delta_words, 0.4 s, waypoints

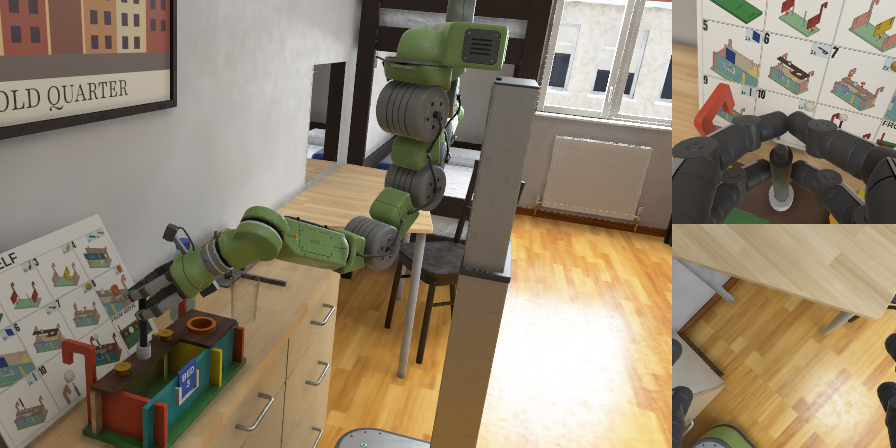R 348 461 2102, -25 90 36, 87 5 48, 126, tips 18 -74 147, 18 74 147, -18 74 147, -18 -74 147. L -302 481 921, -82 57 1, 0 -1 100, 0, tips 19 8 146, 18 -5 146, -18 -15 147, -18 12 146. Base. Camera 686, 3 32 95, 100 -9 0

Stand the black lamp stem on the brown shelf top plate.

R right 0t500500500i500500500m500500500r500500500 L down 10 open 1t500497499i500504498m500504499r500496499 B500500500
